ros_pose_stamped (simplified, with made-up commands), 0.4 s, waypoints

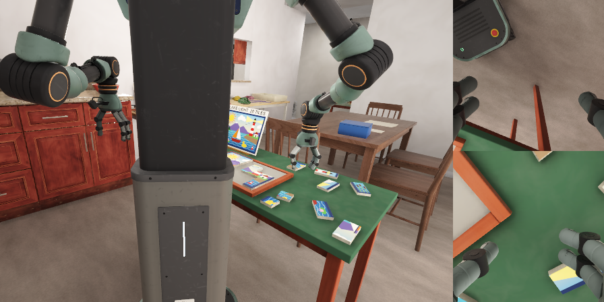R 272 -478 66, 0 0 -100, 5 -100 0, 62, tips 0 -40 146, 12 39 147, -12 39 147. L 291 276 185, 0 0 -100, 47 88 0, 103, tips 0 61 145, 12 -59 147, -12 -59 147. Base. Camera -596 -20 422, 94 -14 -32, -13 -99 5
right_pose: {position: {x: 0.2716, y: -0.4776, z: 0.0655}, orientation: {x: -1.000, y: -0.026, z: 0.001, w: 0.001}}
right_gripper: {position: 0.0616}
right_thumb: {thumb_x: 0.0000, thumb_y: -0.0399, thumb_z: 0.1455}
right_index: {index_x: 0.0115, index_y: 0.0390, index_z: 0.1466}
right_middle: {middle_x: -0.0115, middle_y: 0.0386, middle_z: 0.1467}
left_pose: {position: {x: 0.2906, y: 0.2758, z: 0.1850}, orientation: {x: 0.240, y: 0.971, z: 0.000, w: 0.000}}
left_gripper: {position: 0.1032}
left_thumb: {thumb_x: 0.0000, thumb_y: 0.0609, thumb_z: 0.1454}
left_index: {index_x: 0.0115, index_y: -0.0594, index_z: 0.1466}
left_middle: {middle_x: -0.0115, middle_y: -0.0594, middle_z: 0.1469}
base: {forward: 0.0000, left: 0.0000, turn_left: 0.000}

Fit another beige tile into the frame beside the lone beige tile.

right_pose: {position: {x: 0.2176, y: -0.5444, z: 0.0597}, orientation: {x: -0.936, y: 0.351, z: 0.001, w: 0.002}}
right_gripper: {position: 0.0622}
right_thumb: {thumb_x: 0.0000, thumb_y: -0.0402, thumb_z: 0.1456}
right_index: {index_x: 0.0115, index_y: 0.0393, index_z: 0.1466}
right_middle: {middle_x: -0.0115, middle_y: 0.0389, middle_z: 0.1467}
left_pose: {position: {x: 0.2903, y: 0.2755, z: 0.1852}, orientation: {x: 0.240, y: 0.971, z: 0.000, w: 0.001}}
left_gripper: {position: 0.1036}
left_thumb: {thumb_x: 0.0000, thumb_y: 0.0609, thumb_z: 0.1453}
left_index: {index_x: 0.0115, index_y: -0.0597, index_z: 0.1466}
left_middle: {middle_x: -0.0115, middle_y: -0.0597, middle_z: 0.1469}
